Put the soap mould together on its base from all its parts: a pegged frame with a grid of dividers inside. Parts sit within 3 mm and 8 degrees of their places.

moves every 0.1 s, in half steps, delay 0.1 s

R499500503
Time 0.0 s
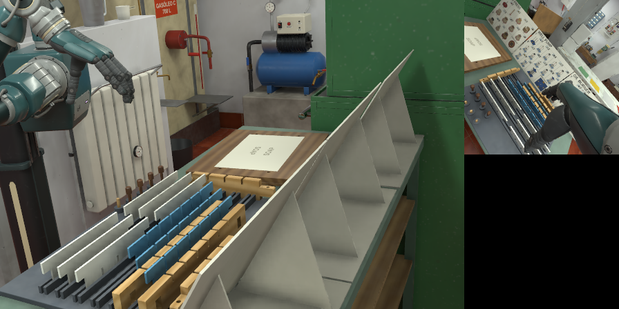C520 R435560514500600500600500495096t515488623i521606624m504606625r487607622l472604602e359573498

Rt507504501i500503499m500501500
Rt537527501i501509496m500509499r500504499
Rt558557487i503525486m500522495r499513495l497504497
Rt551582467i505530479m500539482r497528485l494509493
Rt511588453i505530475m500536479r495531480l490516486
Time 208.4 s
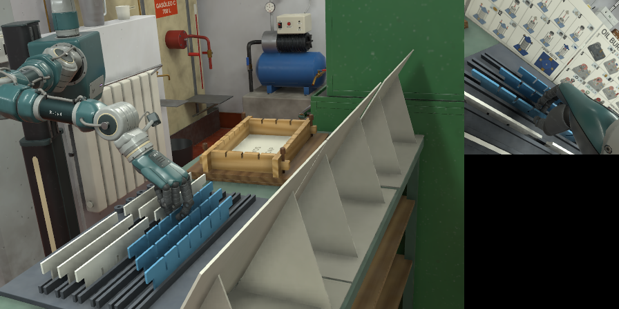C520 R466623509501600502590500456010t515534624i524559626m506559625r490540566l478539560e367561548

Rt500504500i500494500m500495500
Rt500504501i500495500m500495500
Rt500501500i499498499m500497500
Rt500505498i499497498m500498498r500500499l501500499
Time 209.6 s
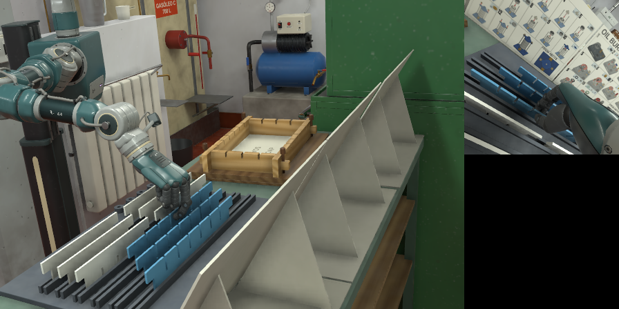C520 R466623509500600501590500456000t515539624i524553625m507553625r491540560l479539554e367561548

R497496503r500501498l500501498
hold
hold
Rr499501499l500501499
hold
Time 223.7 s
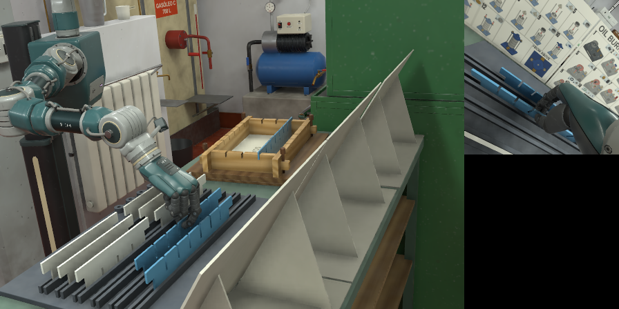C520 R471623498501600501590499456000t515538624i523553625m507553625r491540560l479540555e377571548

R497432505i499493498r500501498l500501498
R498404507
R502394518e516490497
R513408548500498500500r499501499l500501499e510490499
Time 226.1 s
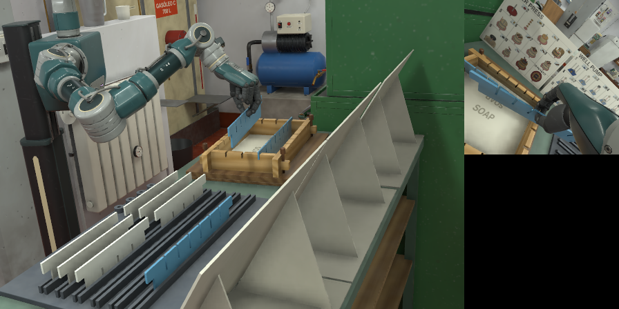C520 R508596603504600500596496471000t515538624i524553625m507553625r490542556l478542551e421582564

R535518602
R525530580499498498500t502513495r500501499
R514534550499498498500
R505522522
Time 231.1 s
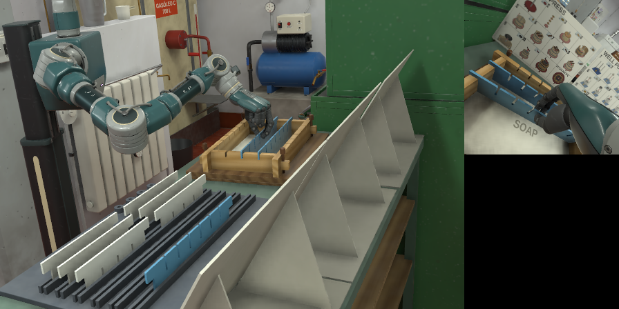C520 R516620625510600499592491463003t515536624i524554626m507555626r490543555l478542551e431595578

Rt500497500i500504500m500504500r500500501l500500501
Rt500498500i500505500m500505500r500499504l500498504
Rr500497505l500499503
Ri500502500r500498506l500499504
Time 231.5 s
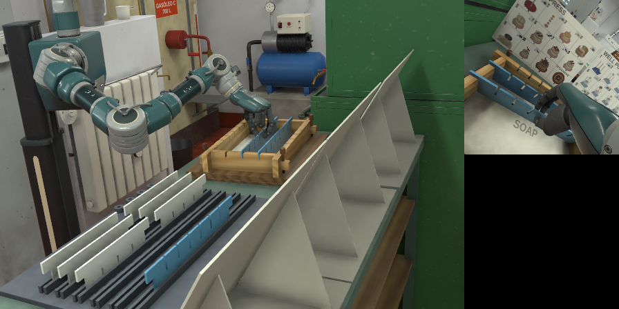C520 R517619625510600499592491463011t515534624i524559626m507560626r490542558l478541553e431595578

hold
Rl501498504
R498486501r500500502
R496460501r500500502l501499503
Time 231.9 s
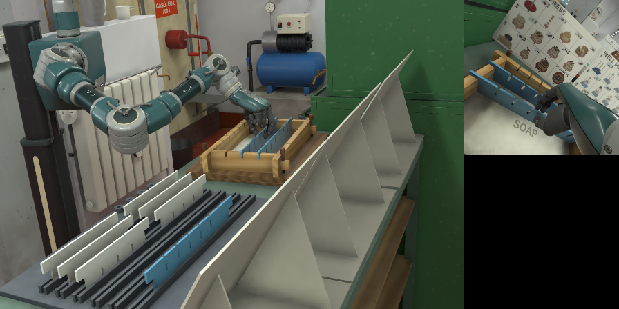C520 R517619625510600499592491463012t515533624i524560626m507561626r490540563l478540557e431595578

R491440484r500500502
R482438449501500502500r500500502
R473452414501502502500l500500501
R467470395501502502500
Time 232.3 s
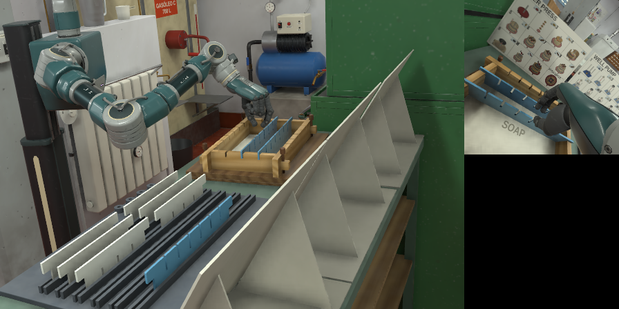C520 R515609619509600500592491463012t515533624i524560626m507561626r490540565l479539559e430591575

R464488392501502502500e428478437
R466496391
R466498391501502502500
R465498389
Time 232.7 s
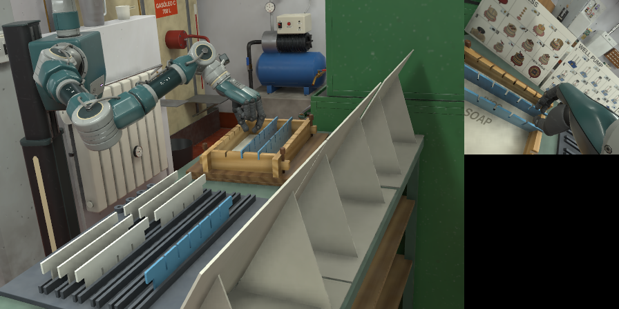C520 R508606596509600500592492462012t515533624i524560626m507561626r490540566l479539560e417587563

R465498389501502502500
R465498389501502502500
R466498391
R464498392499502503500
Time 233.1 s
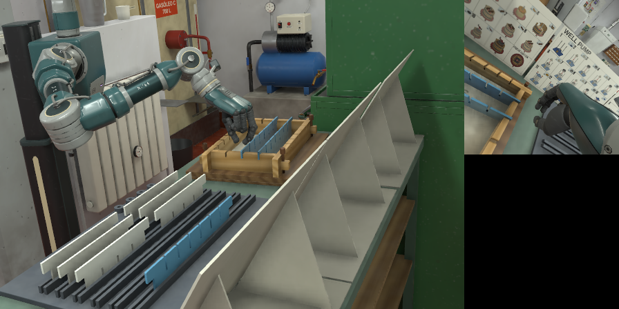C520 R501606573507600500591494460012t515533624i524560626m507561626r490540566l479539560e402583555

R463498390499502504500
R463498390
R465498389
R466498391501502502500
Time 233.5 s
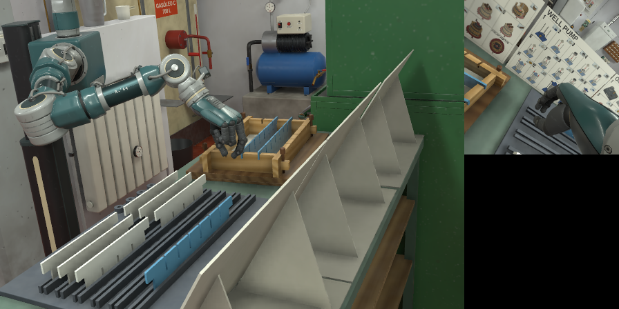C520 R495606550505600500591496459012t515533624i524560626m507561626r490540566l479539560e390577550

R466500391
R466498391501502502500
R464500392
R464500392501502502500e497490499
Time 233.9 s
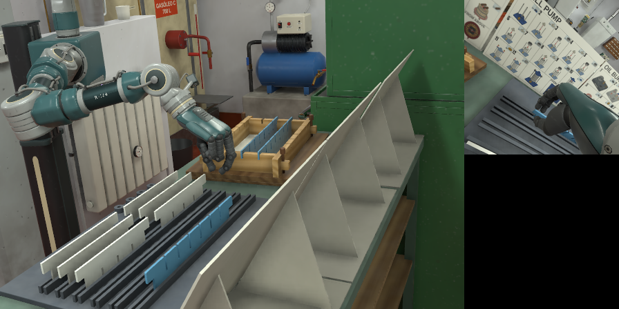C520 R488606526503600501591497458012t515533624i524560626m507561626r490540566l479539560e384574549

R464500394
R464498394501502502500
R464508394
R467518395
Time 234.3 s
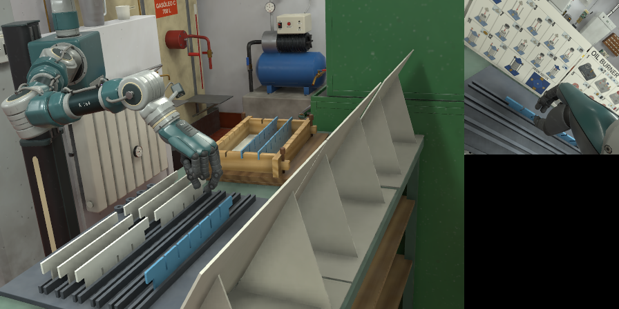C520 R481607503502600501590499457012t515533624i524560626m507561626r490540566l479539560e384572549

R470532413501500502500
R481546447
R489544478
R494524495
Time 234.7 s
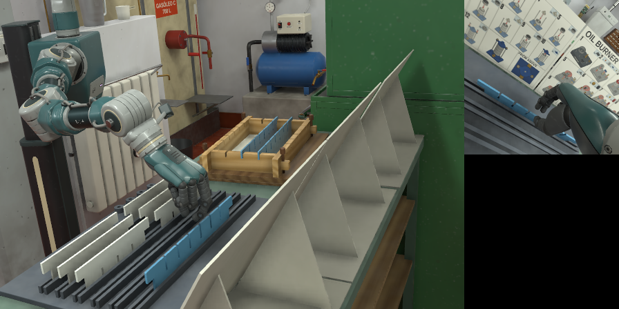C520 R477614487501600502590500457012t515533624i524560626m507561626r490540566l479539560e393575551

hold
hold
R501506502496502499500
R503518501494502500500
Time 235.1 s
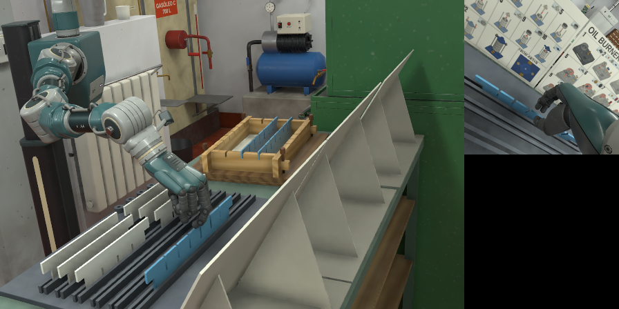C520 R477616486501600501590500456012t515533624i524560626m507561626r490540566l479539560e394576551

R501526502
R499526504
R497516503
R497506503
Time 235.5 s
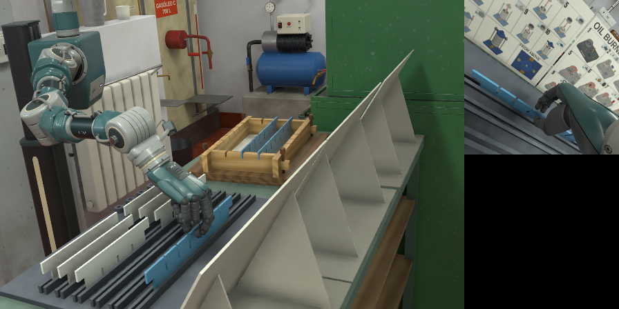C520 R477621486501600499590499456012t515533624i524560626m507561626r490540566l479539560e393578551

hold
Rt500501501i500496500m500496500
R497496505t500504501i500494500m500494500
Rt500504500m500494499
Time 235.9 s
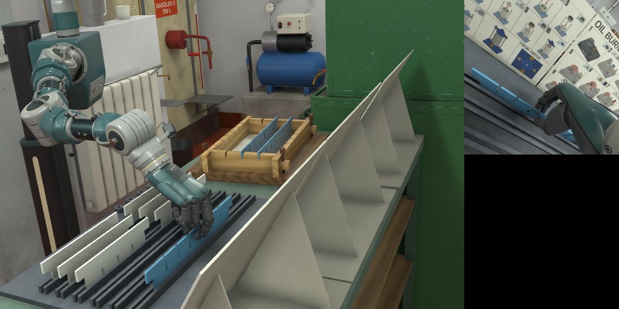C520 R477622486501600499590499456010t515534625i524559626m507559626r490540566l479539560e394578551

Rt500506500i500494500m500494500
Rt500506500i500495500m500495500
Rt500502499i500498499m499499499
Rt500507497i499497498m499498498r500500499l500500499
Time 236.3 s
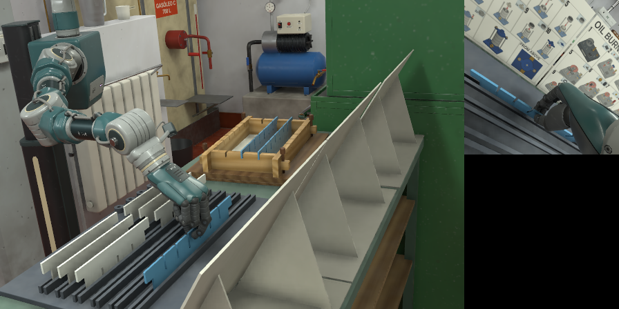C520 R477622486501600499590499456001t515537626i524553627m507553626r490540566l479539560e393578551

Rt501513495i498495497m499496497r500500497l501500497
Rt502515494i498493497m500494497
Rr500500497
Ri498492497m499493497r500500497l501500497
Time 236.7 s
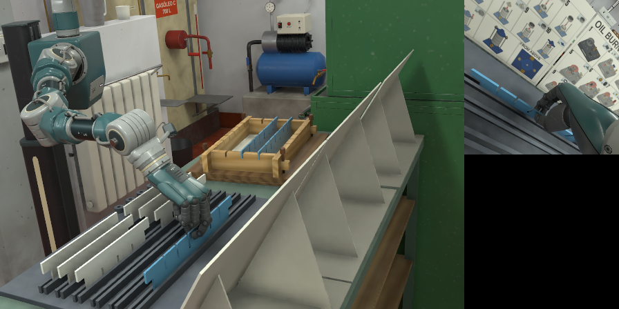C520 R477622486501600499590499456000t515539624i524553625m507554625r490540563l479539557e393578551

hold
R495496506r500500497
Rr500500497l500500498
hold
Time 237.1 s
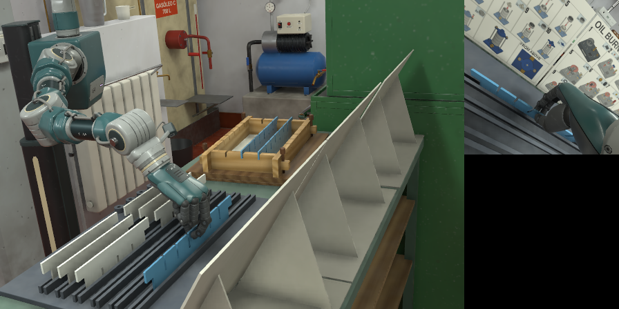C520 R477622486501600499590499456000t515539624i524553625m506553625r491540560l480539554e393578551

hold
R497470503t501514495r499501498l500501498
R497438505
R496406508
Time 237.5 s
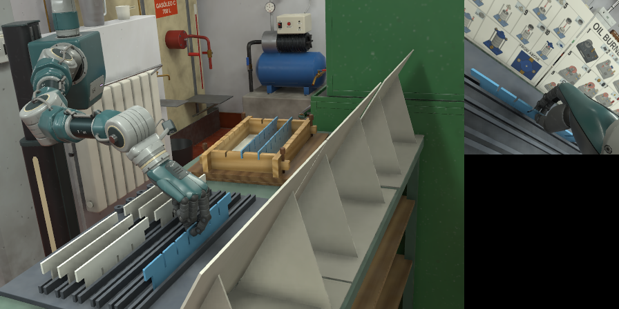C520 R477618486501600499590499456000t515539624i524553625m506553625r490540558l479540552e393577551

R499394515
R505402542r500502499l500501499
R513424574500498500500
R516454598500496500500e458490492
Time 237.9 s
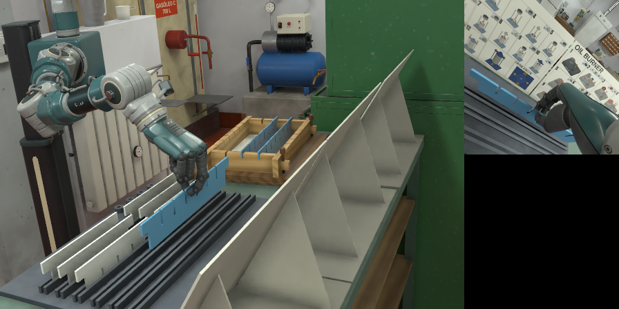C520 R478599491501600499590498456000t515539624i524553625m506553625r490541556l479541551e393572551

R519476612499496498500
R520492617499496498500
R523498619500496500500
R524500616500496500500
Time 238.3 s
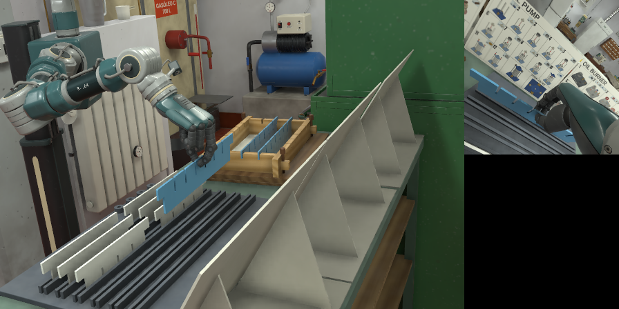C520 R482595514502600498591497459000t515539624i524553625m506553625r490542556l478541551e384570549

R524500616502494499500
R522498617
R522498617501496497500
R522498617499496498500
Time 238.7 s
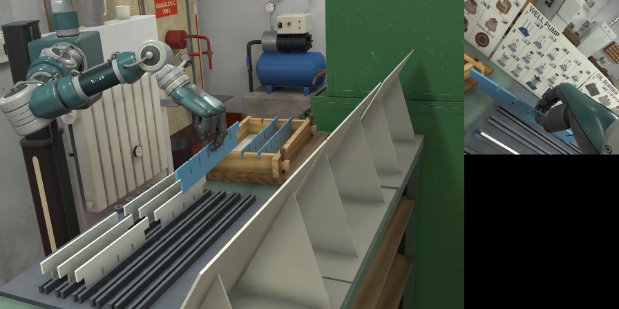C520 R487595537502600499592497462000t515539624i524553625m506553625r490542556l478541551e383570549

R522500617499494498500
R524498616500494500500e540518508
R524498616e547516510
R523498619500496500500
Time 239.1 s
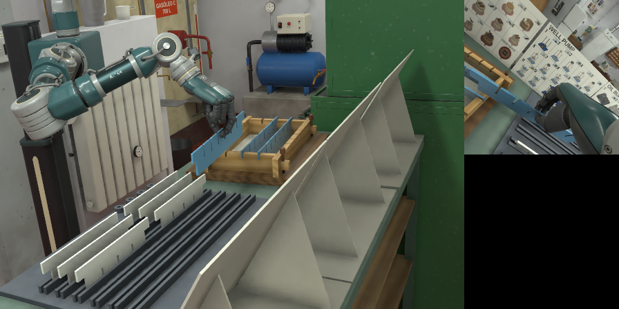C520 R492595561503600499594496465000t515539624i524553625m506553625r490542556l478541551e389574550

R523500619502494499500
R522500617502494499500
R522498615499496498500
R522500617499496498500
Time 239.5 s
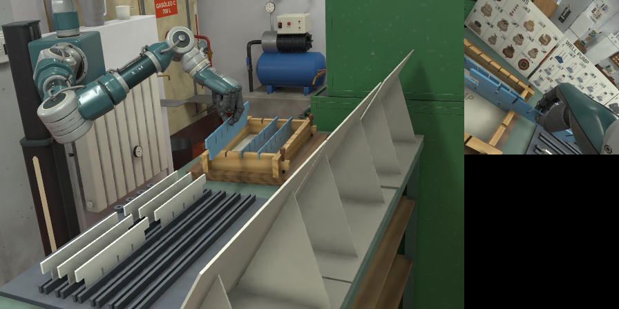C520 R497595584504600499595496468000t515539624i524553625m506553625r490542556l478541551e402578554

R523498619499496498500
R523500619500494500500t502513496m500493496r500501500l500501500
R522502617
R522508615500496500500e571510553
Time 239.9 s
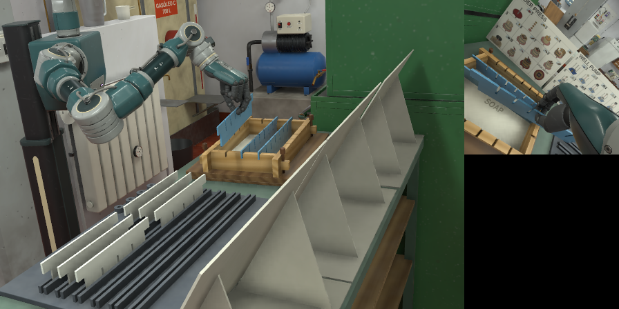C520 R501595608505600499596495472000t515539624i524553625m506553625r490543556l478542551e418582562

R520516609499496498500e563510553
R515528586499496498500e543516543
R510536558e524520528
R505526528
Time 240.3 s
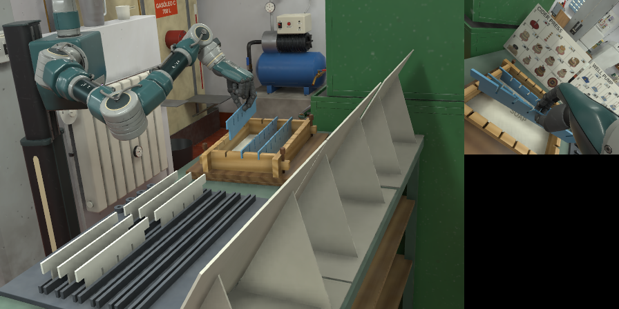C520 R505600628505600499596495474000t515539624i524553625m506553625r490543556l478542551e431585573

hold
hold
hold
hold
hold
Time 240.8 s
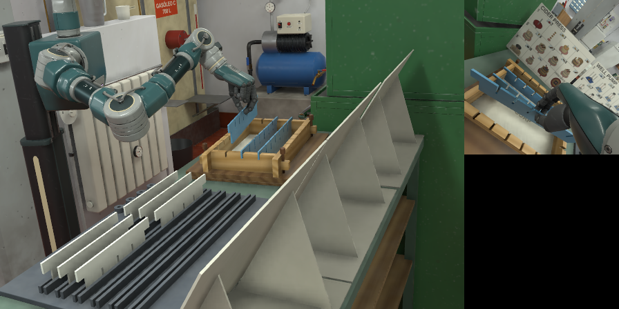C520 R506602630505600499596495474000t515539624i524553625m506553625r490543556l478542551e432586575

R498500501
hold
R498500501
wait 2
R501504502500494500500
R501512504500488500500
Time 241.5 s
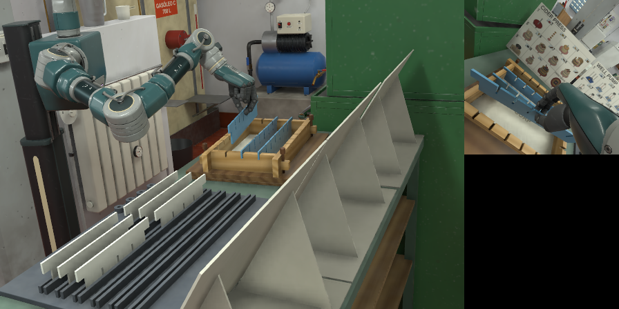C520 R506603629505600499596495474000t515539624i524553625m506553625r490543556l478542551e432587575

R501524502500488500500
R499530503500492500500
R499534503500498500500
R499532504499504498500
